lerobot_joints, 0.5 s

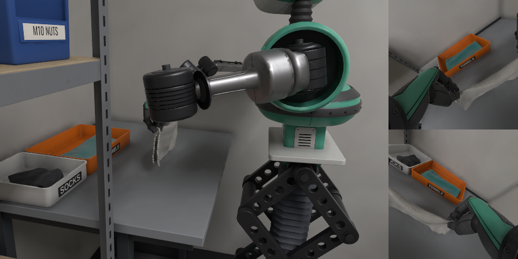R joints 37 74 -42 135 45 -66 60, 429 -206 170, 5 12 -99, 100 3 6, 0, tips 15 38 125, 21 52 126, 5 50 126, -13 47 122, -28 49 109. L joints 82 37 -88 126 39 -84 92, 427 5 173, 5 -12 -99, -100 2 -6, 0, tips 16 -37 125, 22 -51 126, 5 -48 126, -12 -47 122, -28 -49 110. Torso joints 308. Base. Camera 106 942 470, 20 -94 -29, -97 -22 5
{"right_j1.pos": 37.0, "right_j2.pos": 74.3, "right_j3.pos": -41.9, "right_j4.pos": 135.1, "right_j5.pos": 45.4, "right_j6.pos": -65.6, "right_j7.pos": 60.0, "right_grip.pos": 0, "right_thumb_x.pos": 14.9, "right_thumb_y.pos": 38.3, "right_thumb_z.pos": 125.2, "right_index_x.pos": 21.4, "right_index_y.pos": 51.8, "right_index_z.pos": 126.1, "right_middle_x.pos": 5.1, "right_middle_y.pos": 50.0, "right_middle_z.pos": 125.8, "right_ring_x.pos": -12.7, "right_ring_y.pos": 47.2, "right_ring_z.pos": 121.6, "right_little_x.pos": -27.9, "right_little_y.pos": 49.0, "right_little_z.pos": 109.4, "left_j1.pos": 81.5, "left_j2.pos": 36.9, "left_j3.pos": -88.2, "left_j4.pos": 125.6, "left_j5.pos": 38.7, "left_j6.pos": -83.6, "left_j7.pos": 91.5, "left_grip.pos": 0, "left_thumb_x.pos": 16.3, "left_thumb_y.pos": -36.5, "left_thumb_z.pos": 125.1, "left_index_x.pos": 21.6, "left_index_y.pos": -50.5, "left_index_z.pos": 125.7, "left_middle_x.pos": 5.4, "left_middle_y.pos": -48.4, "left_middle_z.pos": 125.6, "left_ring_x.pos": -12.3, "left_ring_y.pos": -46.6, "left_ring_z.pos": 121.9, "left_little_x.pos": -27.7, "left_little_y.pos": -49.4, "left_little_z.pos": 109.6, "t1.pos": 308.2, "forward.pos": 0.0, "left.pos": 0.0, "turn_left.pos": 0.0}

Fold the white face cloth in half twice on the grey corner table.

{"right_j1.pos": 36.0, "right_j2.pos": 74.0, "right_j3.pos": -43.5, "right_j4.pos": 135.1, "right_j5.pos": 52.7, "right_j6.pos": -70.7, "right_j7.pos": 58.4, "right_grip.pos": 0, "right_thumb_x.pos": 19.8, "right_thumb_y.pos": 79.6, "right_thumb_z.pos": 103.4, "right_index_x.pos": 17.7, "right_index_y.pos": 27.0, "right_index_z.pos": 113.8, "right_middle_x.pos": 5.0, "right_middle_y.pos": 38.7, "right_middle_z.pos": 119.9, "right_ring_x.pos": -12.7, "right_ring_y.pos": 47.1, "right_ring_z.pos": 121.6, "right_little_x.pos": -27.8, "right_little_y.pos": 49.6, "right_little_z.pos": 109.4, "left_j1.pos": 78.9, "left_j2.pos": 36.6, "left_j3.pos": -88.2, "left_j4.pos": 125.3, "left_j5.pos": 47.0, "left_j6.pos": -84.1, "left_j7.pos": 90.9, "left_grip.pos": 0, "left_thumb_x.pos": 20.7, "left_thumb_y.pos": -76.1, "left_thumb_z.pos": 104.3, "left_index_x.pos": 18.4, "left_index_y.pos": -27.6, "left_index_z.pos": 114.7, "left_middle_x.pos": 4.6, "left_middle_y.pos": -38.2, "left_middle_z.pos": 119.6, "left_ring_x.pos": -12.3, "left_ring_y.pos": -46.5, "left_ring_z.pos": 121.9, "left_little_x.pos": -27.7, "left_little_y.pos": -49.4, "left_little_z.pos": 109.6, "t1.pos": 307.4, "forward.pos": 0.0, "left.pos": 0.0, "turn_left.pos": 0.0}
